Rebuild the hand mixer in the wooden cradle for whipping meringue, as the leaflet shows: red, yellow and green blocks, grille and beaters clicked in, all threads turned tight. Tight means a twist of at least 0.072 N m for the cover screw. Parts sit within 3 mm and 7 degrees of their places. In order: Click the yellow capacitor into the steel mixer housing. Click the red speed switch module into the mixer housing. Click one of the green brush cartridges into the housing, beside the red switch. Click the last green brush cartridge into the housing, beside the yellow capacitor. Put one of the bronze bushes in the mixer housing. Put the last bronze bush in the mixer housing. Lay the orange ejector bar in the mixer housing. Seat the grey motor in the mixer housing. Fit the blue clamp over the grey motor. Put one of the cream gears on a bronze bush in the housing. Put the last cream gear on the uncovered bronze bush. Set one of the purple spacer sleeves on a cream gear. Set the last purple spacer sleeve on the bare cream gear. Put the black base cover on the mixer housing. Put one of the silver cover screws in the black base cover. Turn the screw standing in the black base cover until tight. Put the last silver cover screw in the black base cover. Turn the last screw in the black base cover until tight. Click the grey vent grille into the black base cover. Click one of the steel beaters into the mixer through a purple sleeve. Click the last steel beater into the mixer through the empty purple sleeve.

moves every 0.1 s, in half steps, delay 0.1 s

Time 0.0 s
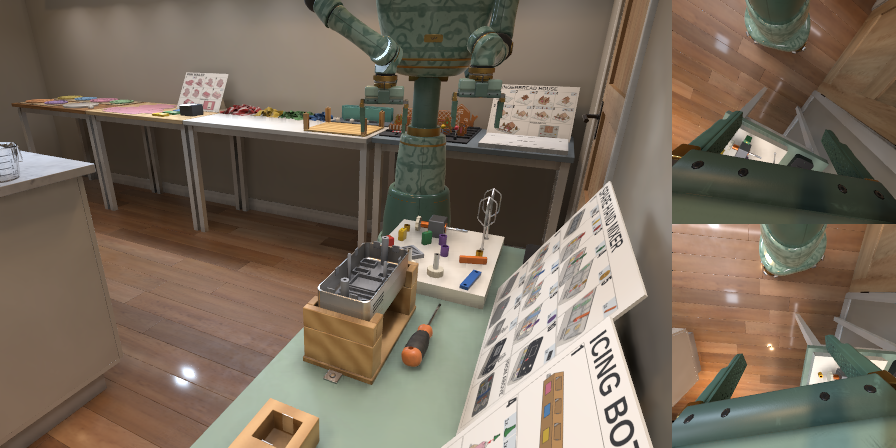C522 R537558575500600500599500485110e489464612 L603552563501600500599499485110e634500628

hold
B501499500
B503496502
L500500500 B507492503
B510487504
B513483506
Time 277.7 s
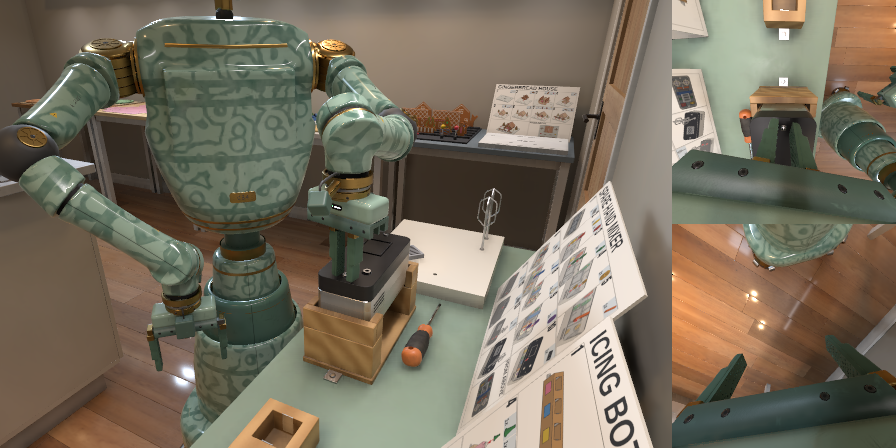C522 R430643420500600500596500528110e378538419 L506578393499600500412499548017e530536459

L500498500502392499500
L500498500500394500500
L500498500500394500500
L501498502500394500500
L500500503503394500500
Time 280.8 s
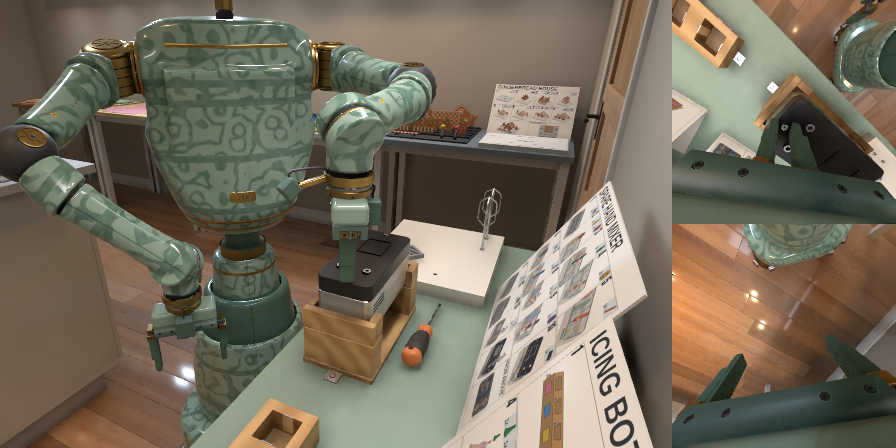C522 R430643420500600500596500528110e378538419 L506578392499600500497500600017e536516458

hold
hold
L500498500500524500500
L500498500500566500500
L500498500500596500500
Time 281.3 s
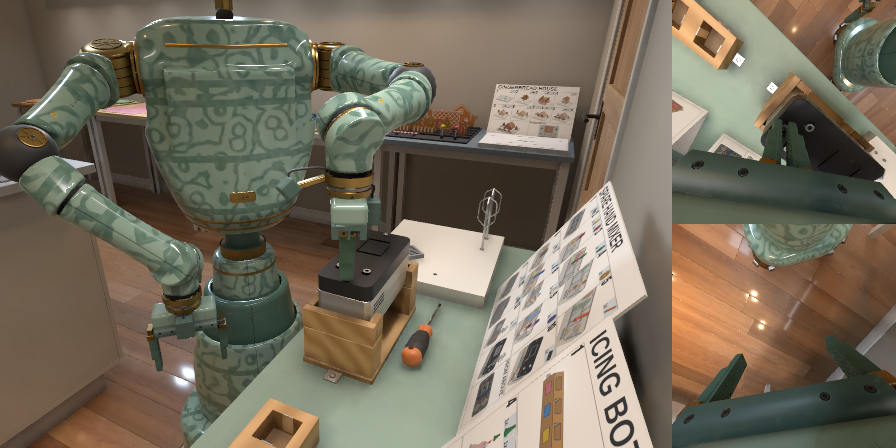C522 R430643420500600500596500528110e378538419 L506578392499600501519500598008e536518458

L501498502497606500500
L500498503497606500500
L500498503500606500500
L498498501500606500500
L498498501500606500500
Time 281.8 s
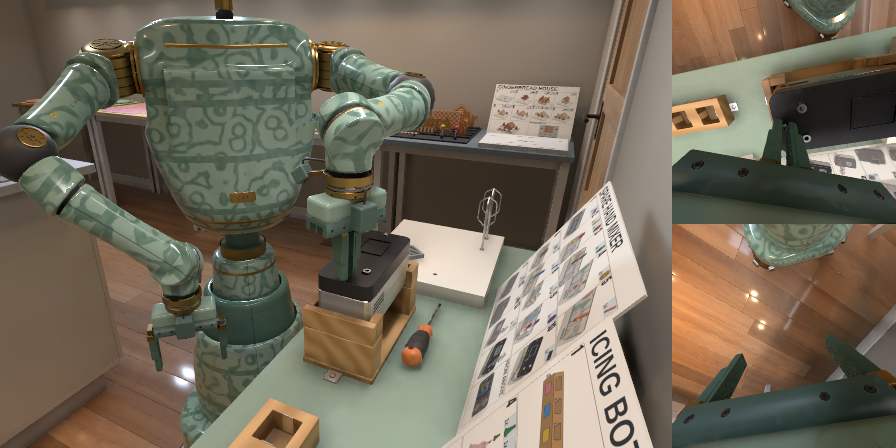C522 R430643420500600500596500528110e378538419 L506578392499600500588500547008e536522458

L500498503498606501500
L500498503498606501500
L501498502498606501500
L501498502499606498500
L501498502499606498500
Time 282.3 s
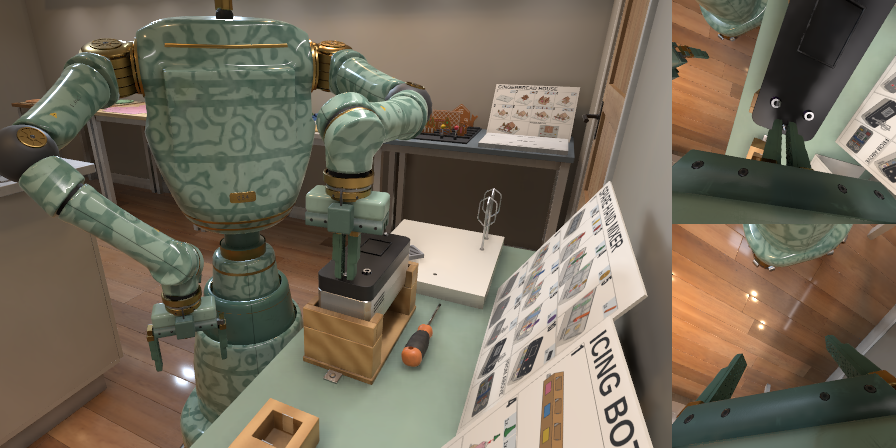C522 R430643420500600500596500528110e378538419 L506578392499600500588501452008e535526459

L501498502499608498500
L501498502498608501500
L501498502498606501500
L501498502497606500500
L501498502497606500500
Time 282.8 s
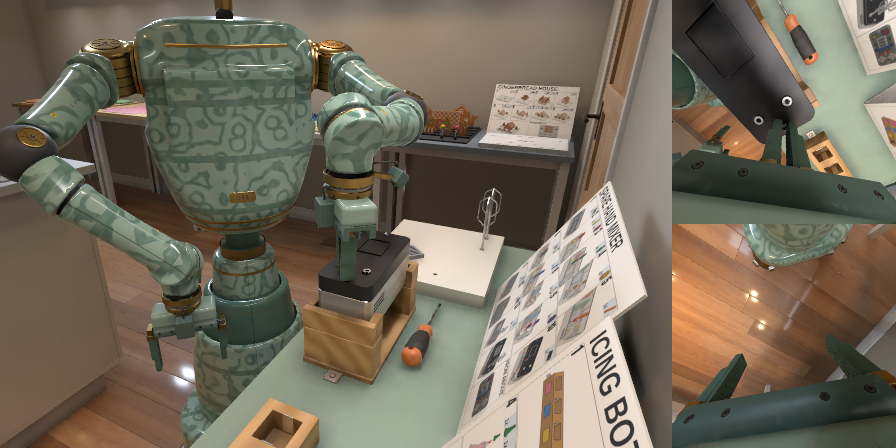C522 R430643420500600500596500528110e378538419 L506578393499600501508501400008e533530459

L501498502497606500500
L500498500499606498500
L500498500499606498500
L500498500497606500500
L500498500498606501500
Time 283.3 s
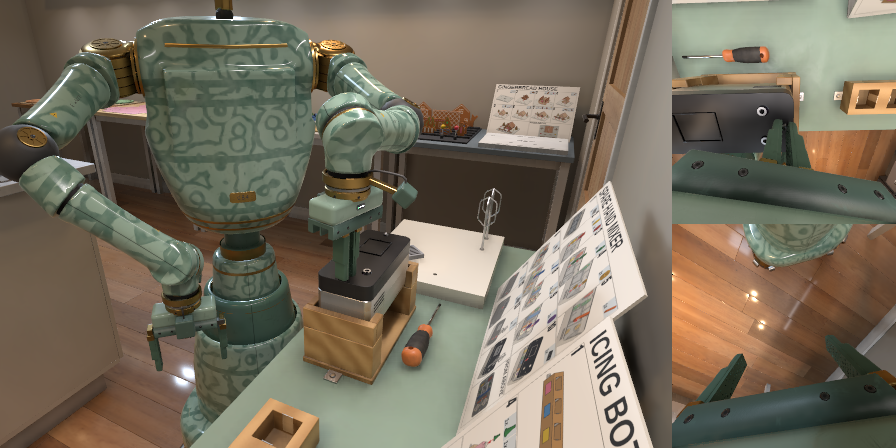C522 R430643420500600500596500528110e378538419 L506578393500600501421500439008e531533459

L500498500498606501500
L500498500498606501500
L500498500498606501500
L500498500498606501500
L498498501497606502500
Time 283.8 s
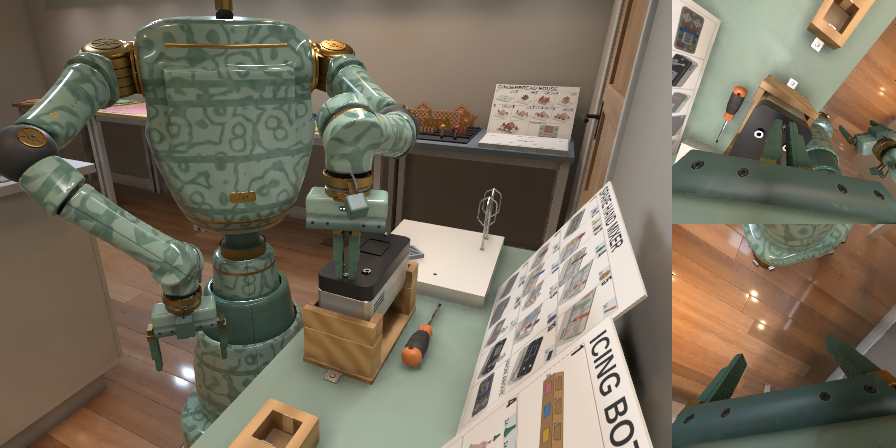C522 R430643420500600500596500528110e378538419 L506578393500600501405499533008e529536459

L498498501498584501500
L498498501498542501500
hold
hold
hold
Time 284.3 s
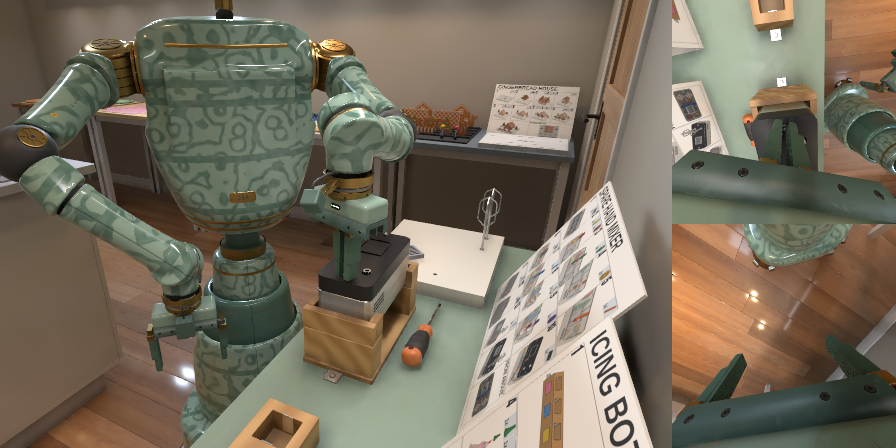C522 R430643420500600500596500528110e378538419 L506578393499600500431499573008e529537460

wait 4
L497498500500500500510
hold
L498498501
hold
L501498502500476500500
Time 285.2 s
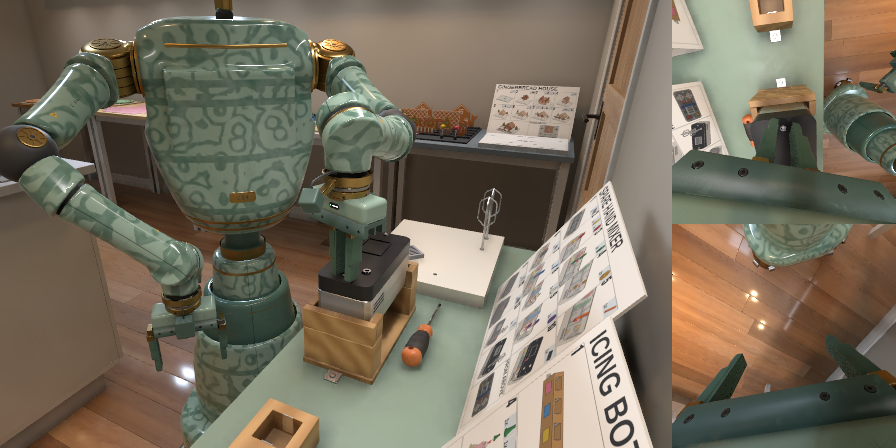C522 R430643420500600500596500528110e378538419 L506578393499600500430499571018e529537459

L500498500502434499500
L500498500502404499500
L500500503500396500500
L500498503500394500500
L501498502502394499500
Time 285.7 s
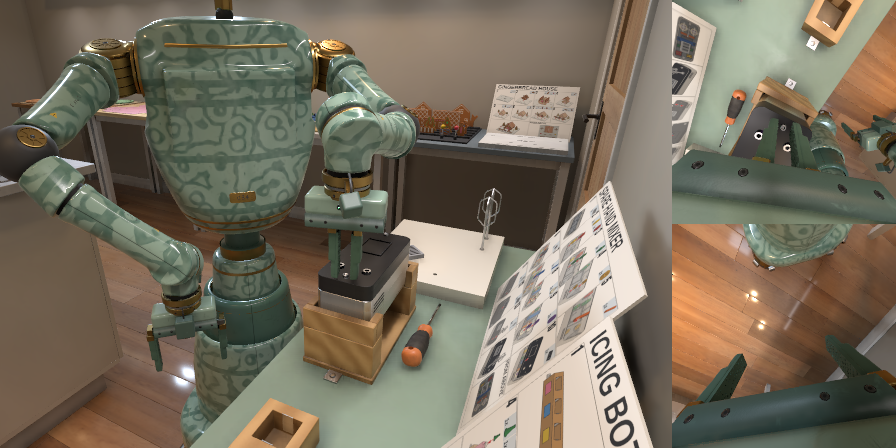C522 R430643420500600500596500528110e378538419 L506578393499600500400499500018e531535459

L500498500502394499500
L500498500500394500500
L500498500501392502500
L501500502501392502500
L500500500502394499500
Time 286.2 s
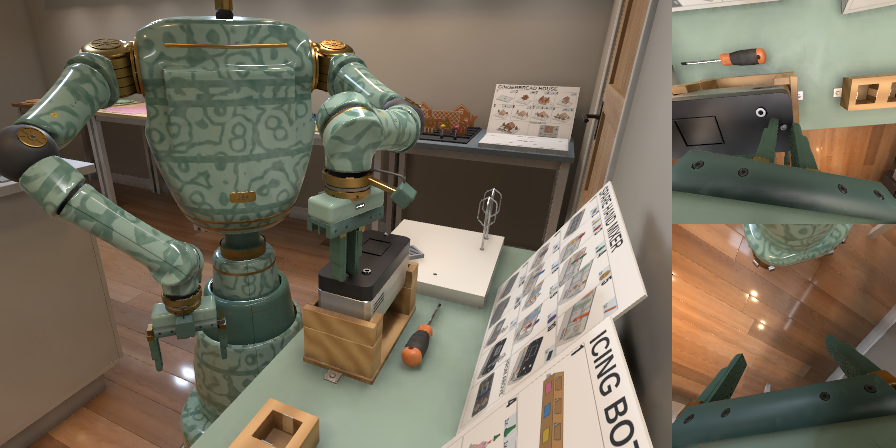C522 R430643420500600500596500528110e378538419 L506578393499600500445500416018e533531459

L498498501502394499500
L498498501502394499500
L500498500500394500500
L501498502500394500500
L500498503501394502500
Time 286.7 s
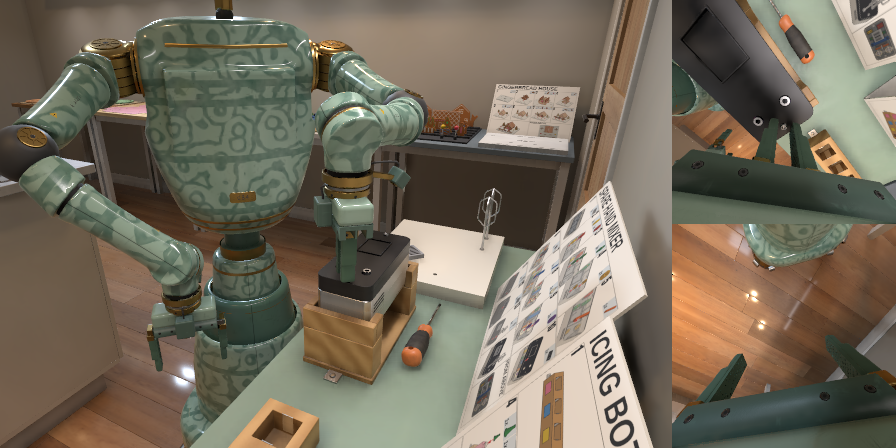C522 R430643420500600500596500528110e378538419 L506578393500600500549500413018e534528459

L500498500501394502500
L500500500503394500500
L498500501502394499500
L498498501500394500500
L501498502500394500500
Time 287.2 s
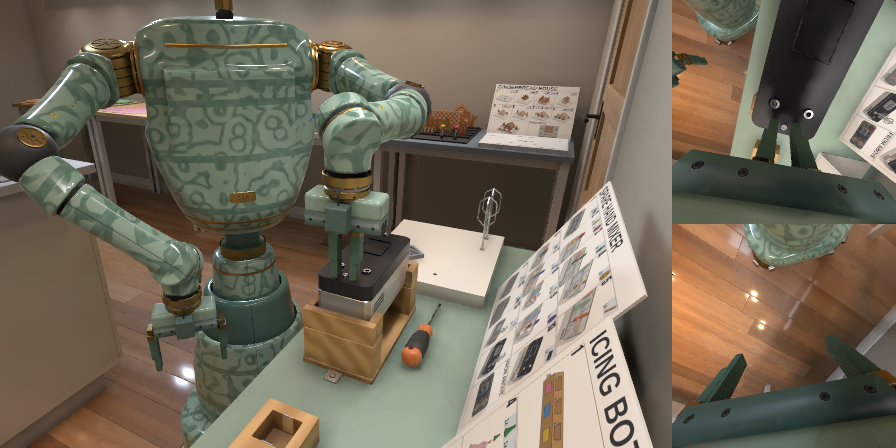C522 R430643420500600500596500528110e378538419 L506578392500600500600500493018e535524458

L501498502501394502500
L500498500501392502500
L500498500502392499500
L501498502502394499500
L498498501500394500500
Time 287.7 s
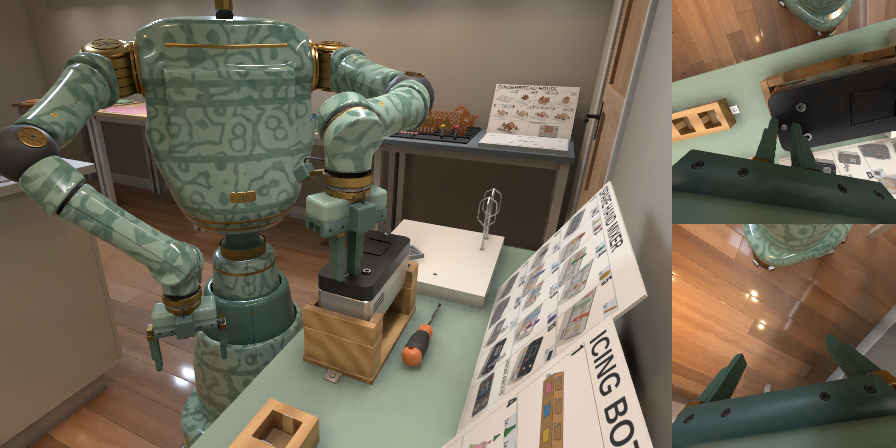C522 R430643420500600500596500528110e378538419 L506578392500600500561500580018e536520458

L498498501500394500500
L500498503501394502500
L500498500500418500500
L501500502500460500500
hold
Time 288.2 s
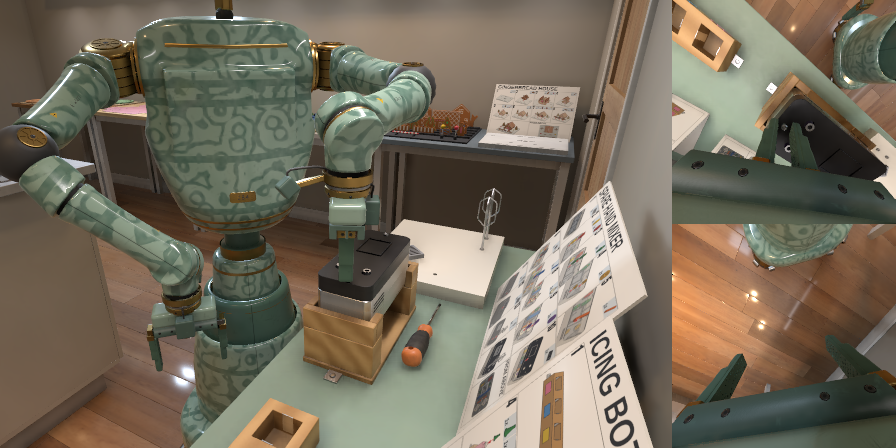C522 R430643420500600500596500528110e378538419 L506578393500600500498500600018e536516458

hold
L500498500500500500500
hold
hold
L500498500500500500482
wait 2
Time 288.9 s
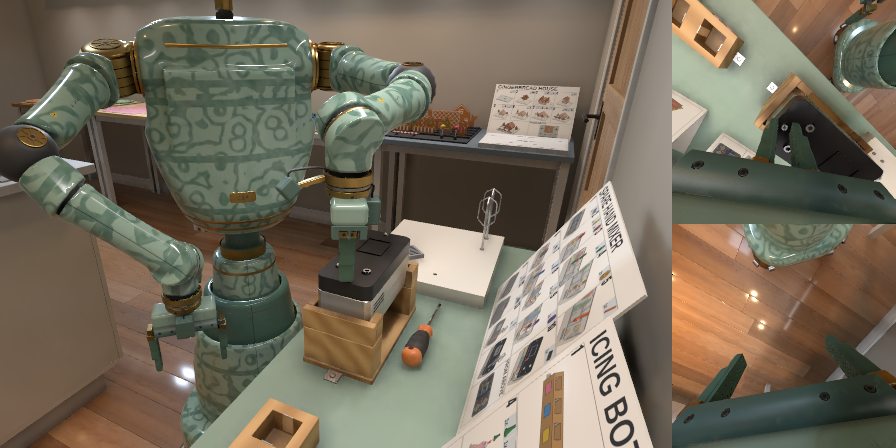C522 R430643420500600500596500528110e378538419 L506578392499600501497499600008e536516458

hold
L500498500500524500500
L498500501498566501500
L498500501497596500500
L498500501497606500500
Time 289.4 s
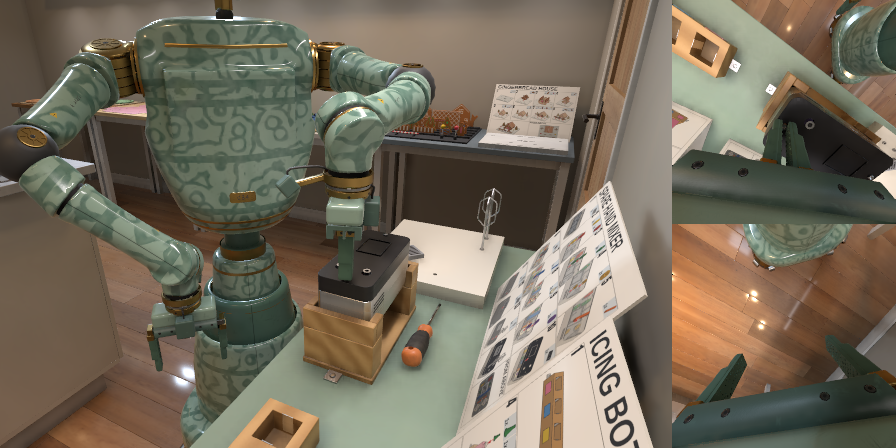C522 R430643420500600500596500528110e378538419 L506578392499600500538500592007e536518458

L498500501500606500500
L500500503500606500500
L500500503500606500500
L500500503500606500500
L500500503500606500500
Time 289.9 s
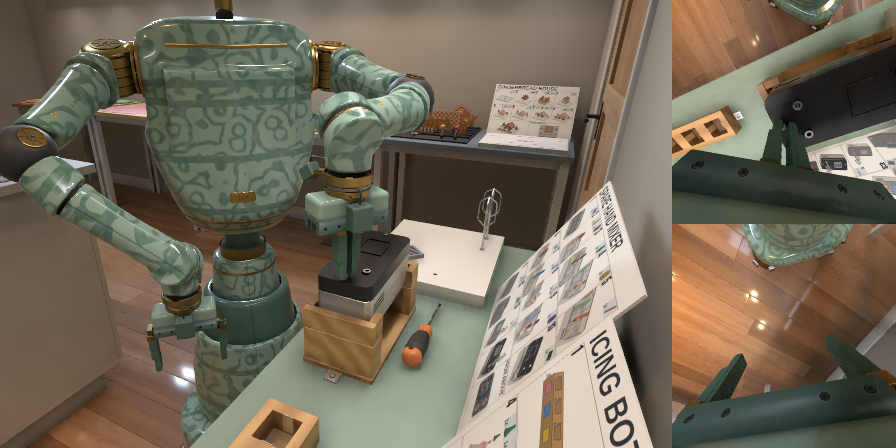C522 R430643420500600500596500528110e378538419 L506578392500600500596500528007e535523458

L500500503500606500500
L500500503498606501500
L500500503498608501500
L500500503500608500500
L500500503500606500500
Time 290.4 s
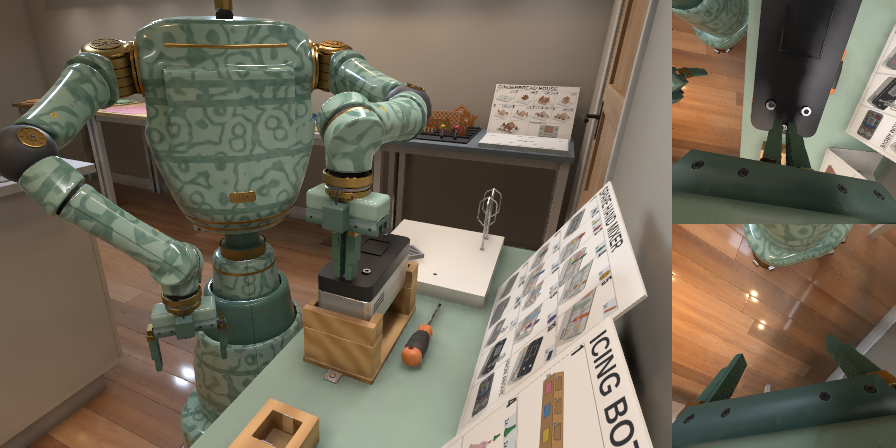C522 R430643420500600500596500528110e378538419 L506578392499600500569501428007e534527459

L500500503499606498500
L500500503497606500500
L500500503498606501500
L500500503500606500500
L500500503499606498500
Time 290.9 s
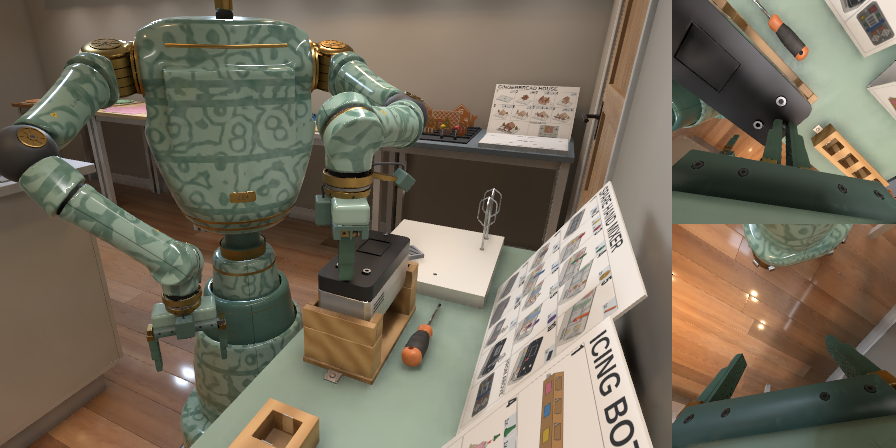C522 R430643420500600500596500528110e378538419 L506578392499600500478500402007e533531459

L498500501500608500500
L498500501498608501500
L498500501498606501500
L498500501498606501500
L498500501498606501500
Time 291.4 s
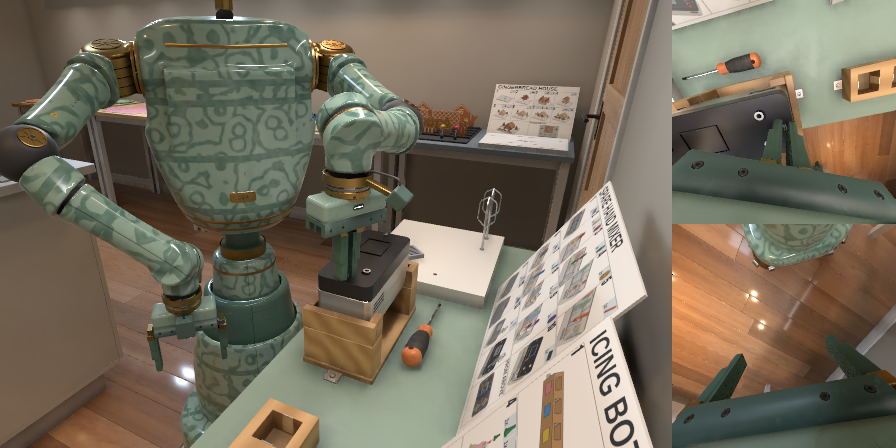C522 R431643420500600500596500528110e378538419 L506578392499600500410500456007e531534459

L498500501498606501500
L498500501498606501500
L498500501498608501500
L498500501498608501500
L498500501498582501500
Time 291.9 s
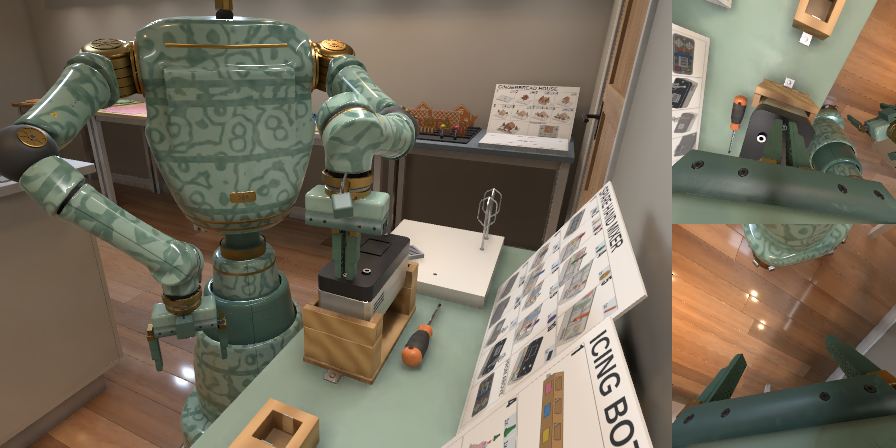C522 R430643420500600500596500528110e378538419 L506578392500600501414499551007e529537459

L498500501498540501500
hold
hold
L498500501500500500510
hold
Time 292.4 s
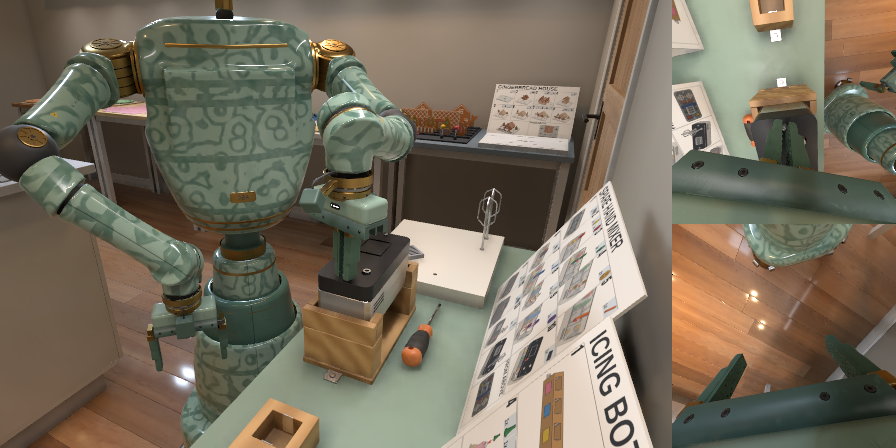C522 R430643420500600500596500528110e378538419 L506578392499600500432500573016e529537459

hold
hold
L501500502500492500500
L500500500500456500500
L500498500502416499500
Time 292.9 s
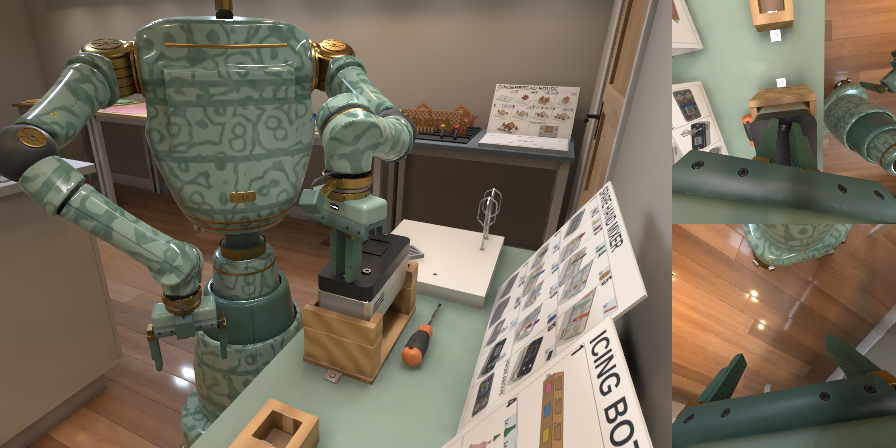C522 R430643420500600500596500528110e378538419 L506578392499600500422499563017e529537459

L501498502502396499500
L501498502500394500500
L500498500500394500500
L498498501503394500500
L498498501503394500500
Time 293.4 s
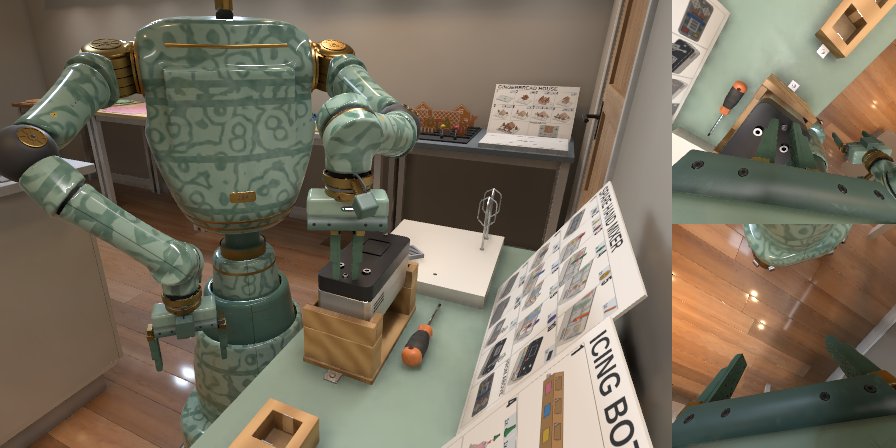C522 R430643420500600500596500528110e378538419 L506578392499600500402499481017e531534459

L500498500500394500500
L501500502500394500500
L501500502502392499500
L500498500502392499500
L498498501502394499500
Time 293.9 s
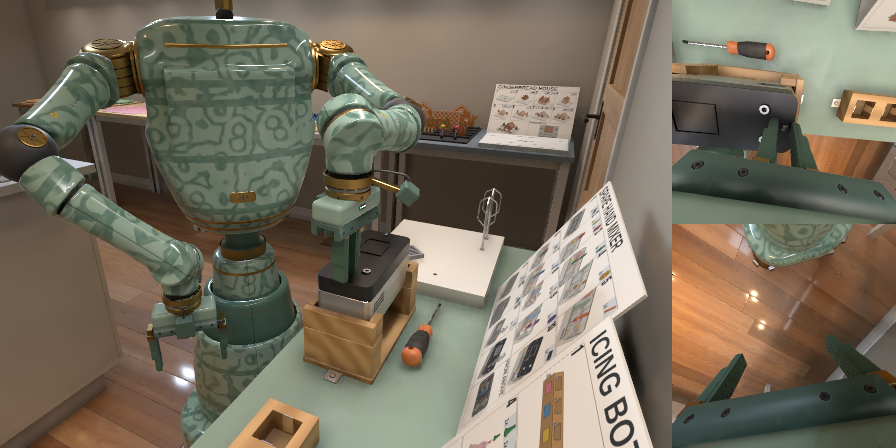C522 R430643420500600500596500528110e378538419 L506578392500600500472500404017e533531459

L500498503501394502500
L501498502500394500500
L500498500502394499500
L498498501503394500500
L498498501501394502500
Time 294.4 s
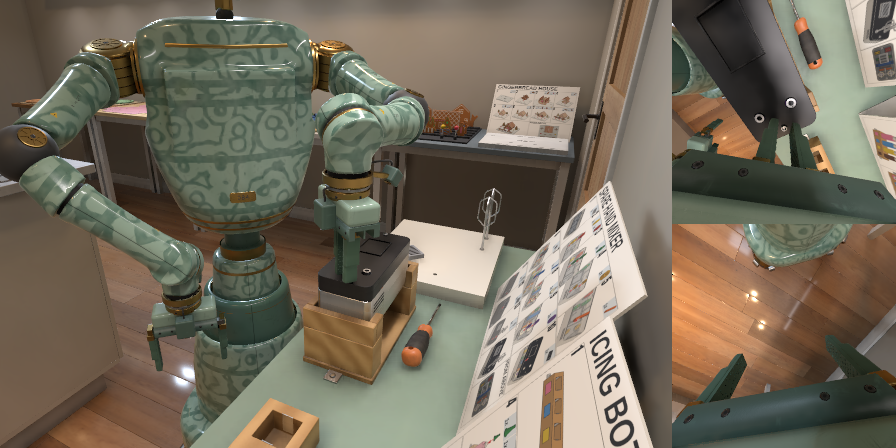C522 R430643420500600500596500528110e378538419 L505578392500600500565501424017e534527458

L501500502500392500500
L501498502500392500500
L500498500502394499500
L500500500503394500500
L498498501501394502500
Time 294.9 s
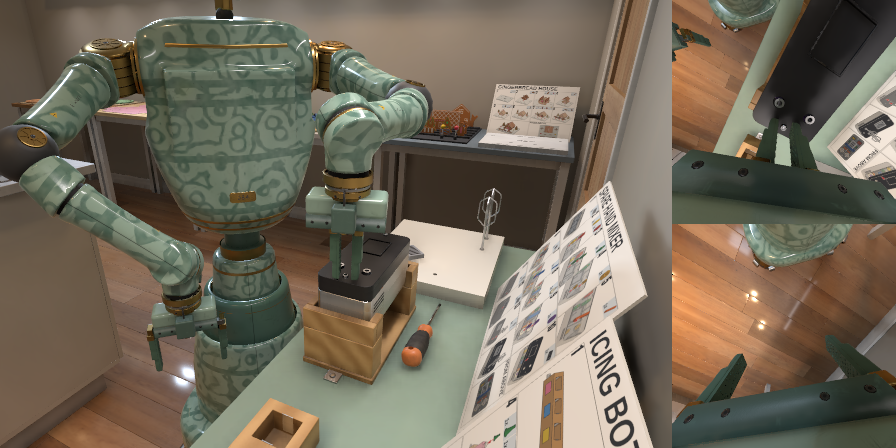C522 R430643420500600500596500528110e378538419 L506578392500600500600500503017e535523458

L500498503500394500500
L500498500500394500500
L500498500500394500500
L500498500500394500500
L501498502500394500500
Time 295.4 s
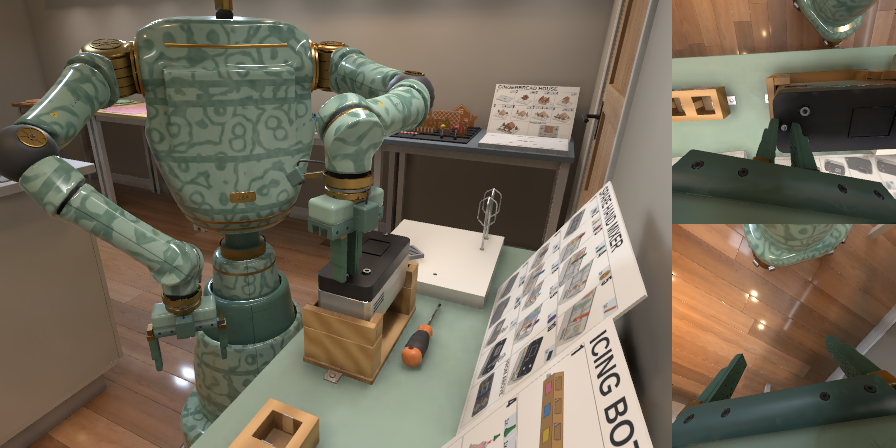C522 R430643420500600500596500528110e378538419 L506578392500600500552500585017e536519458

L501500502501400502500
L500498500501436502500
L498498501
hold
hold
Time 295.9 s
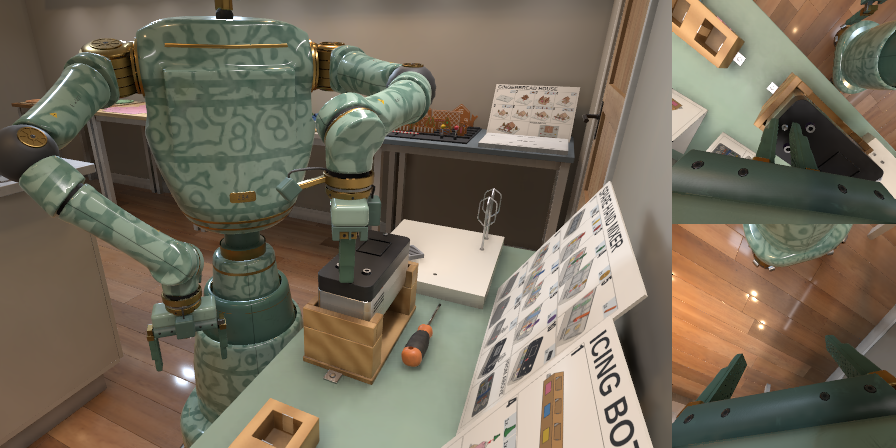C522 R430643420500600500596500528110e378538419 L506578392499600500497500600017e536517458

hold
hold
L501500502
hold
hold
L500500500
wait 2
L498498501500500500483
hold
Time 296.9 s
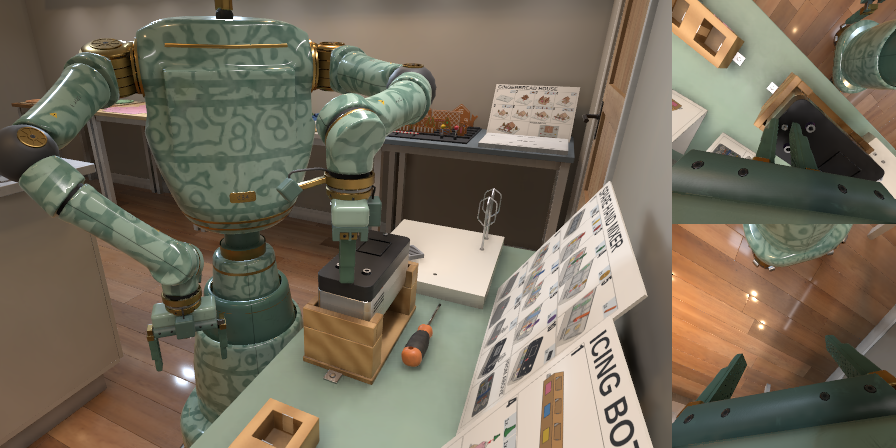C522 R430643420500600500596500528110e378538419 L506579392499600500497500600008e536517458

hold
hold
L500498500500524500500
L498498501499566498500
L498498501497594500500
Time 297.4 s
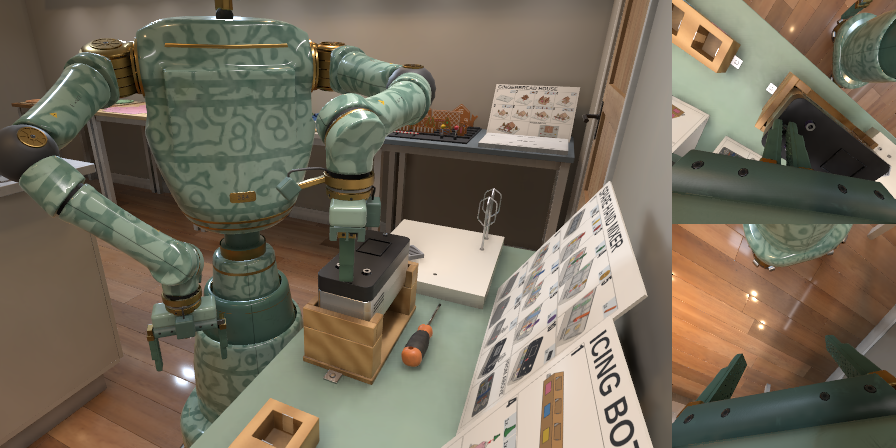C522 R430643420500600500596500528110e378538419 L506579392499600500520500598008e536518458

L501498502498604501500
L501498502500606500500
L500498503499606498500
L500498503499608498500
L500498503500606500500
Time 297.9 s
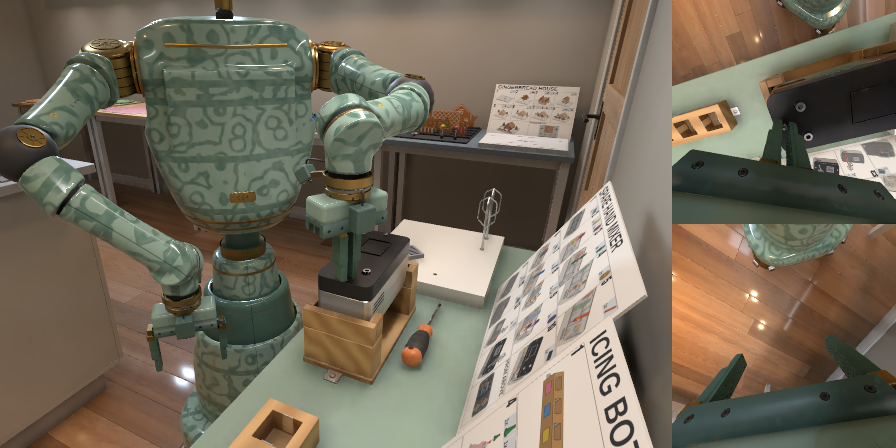C522 R430643420500600500596500528110e378538419 L506579392500600500592500538008e536522458

L501498502500606500500
L501498502498606501500
L501498502498606501500
L500498503499606498500
L501498502499608498500
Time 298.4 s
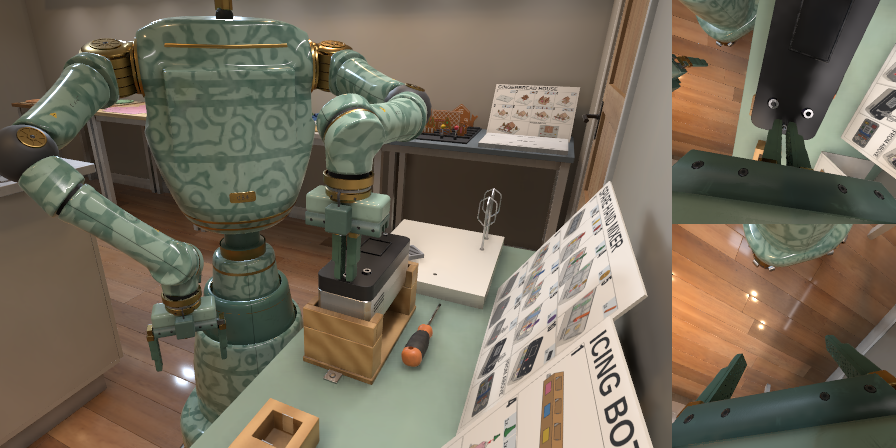C522 R430643420500600500596500528110e378538419 L506579392499600500583501444008e535527459

L501498502500608500500
L501498502500606500500
L501498502497606500500
L501498502497590500500
L501498502497562500500
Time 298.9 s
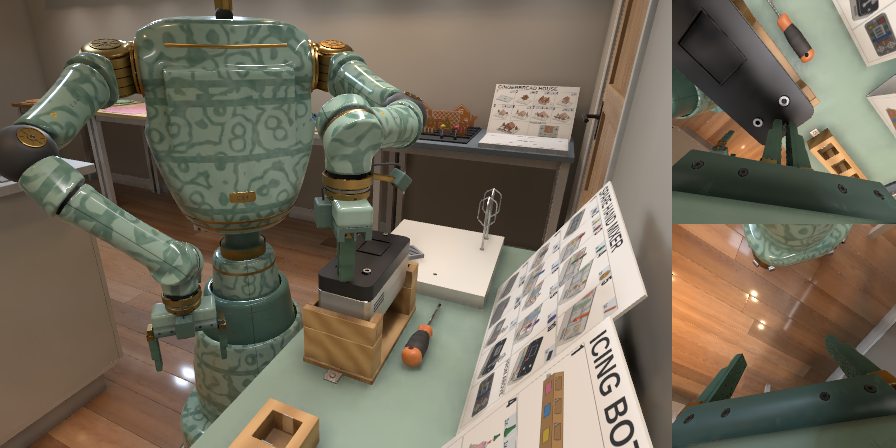C522 R430643420500600500596500528110e378538419 L506579392499600500502500400008e533530459

L501498502499544498500
L503498500500536500500
L503498500500534500500
L503498500499534498500
L503498500499550498500
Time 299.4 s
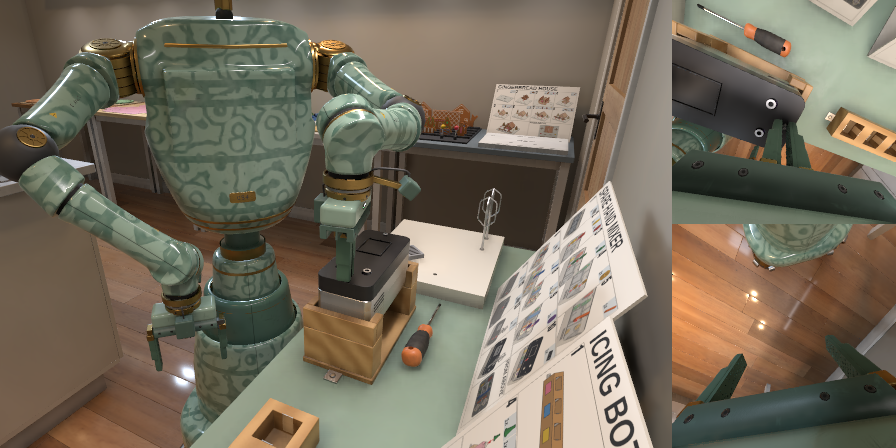C522 R430643420500600500596500528110e378538419 L506579393499600500462500407008e533531459

L502498499497578500500
L500498500497598500500
L502498499497606500500
L500498500498608501500
L500498500498606501500
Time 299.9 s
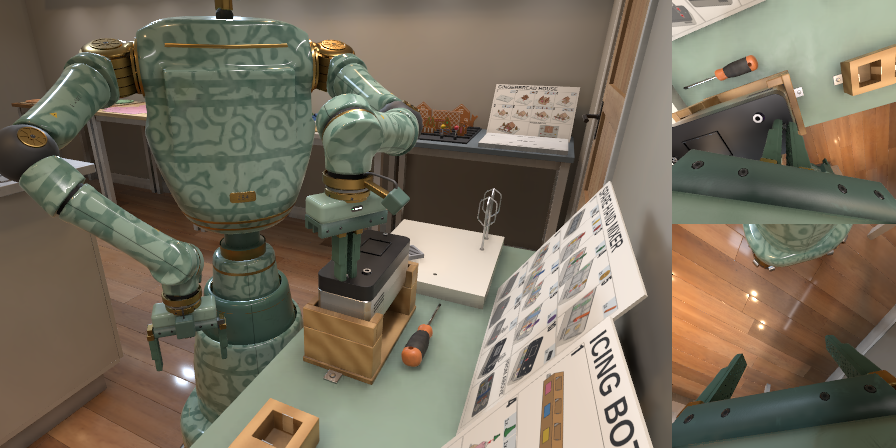C522 R430643421500600500596500528110e378538419 L506579393499600501406500465008e531534459

L500498500497590500500
L500498500497564500500
L499498498498542501500
L499498498500536500500
L499498498500534500500
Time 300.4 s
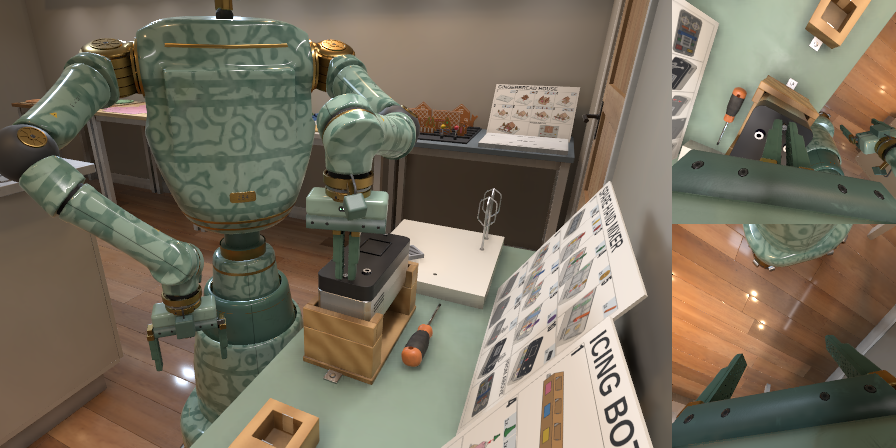C522 R430643421500600500596500528110e378538419 L506579393499600501403499522008e530536459

L499498498498534501500
L499498498498550501500
L500498500498580501500
L498498501498576501500
L498498501498540501500
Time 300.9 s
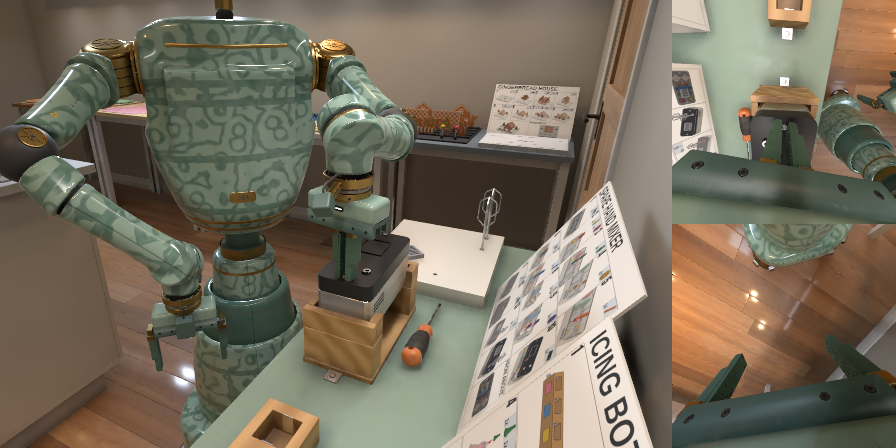C522 R430643420500600500596500528110e378538419 L506579393499600501428499569008e529537459

hold
hold
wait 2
L497498500500500500510
hold
hold
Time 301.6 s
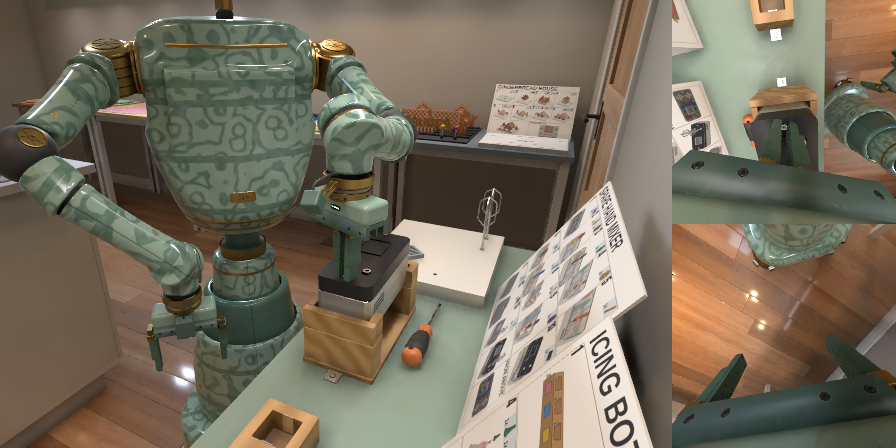C522 R430643420500600500596500528110e378538419 L506578392499600500431499573018e529537459

L501500502
L501500502500476500500
L500498503500436500500
L501498502502408499500
L500500500502398499500
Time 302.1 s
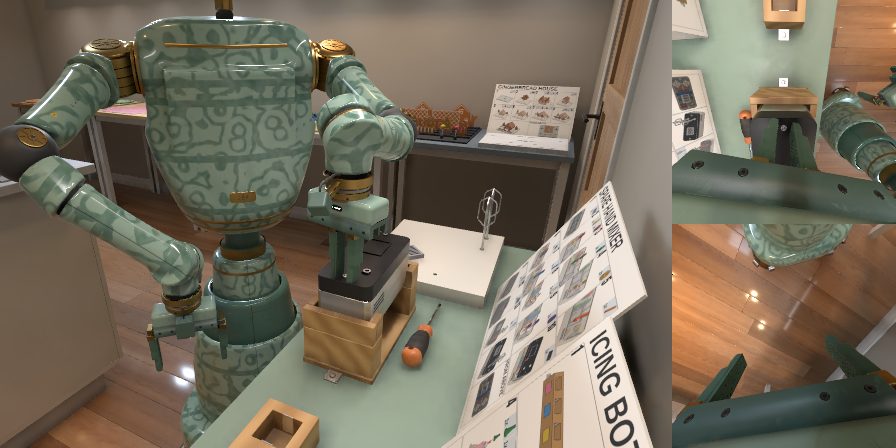C522 R430643420500600500596500528110e378538419 L506578393500600500408499540018e530536459

L500500500500396500500
L501498502500396500500
L500498503501396502500
L498498501503396500500
L500498500502396499500
